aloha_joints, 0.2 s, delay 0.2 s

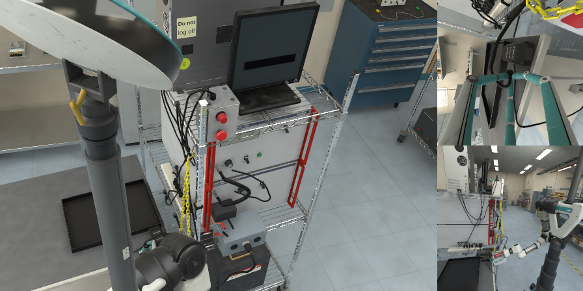R joints -25 -7 12 95 -63 -13 -97, 443 -383 41, 80 -39 -45, -27 44 -86, 9, tips 0 -12 199, 9 7 200, -9 5 199. Torso joints 530. Base. Camera -455 211 1608, 50 -55 -67, -70 -71 6
[-0.442, -0.129, 0.207, 1.665, -1.098, -0.226, -1.701, 0.05, 0.000, -0.012, 0.199, 0.009, 0.007, 0.200, -0.009, 0.005, 0.199, 0.530, 0.000, 0.000, 0.000]

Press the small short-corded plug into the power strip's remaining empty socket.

[-0.412, -0.205, 0.296, 1.622, -1.190, -0.126, -1.685, 0.03, 0.000, -0.010, 0.199, 0.008, 0.004, 0.199, -0.007, 0.005, 0.199, 0.530, 0.000, 0.000, 0.000]
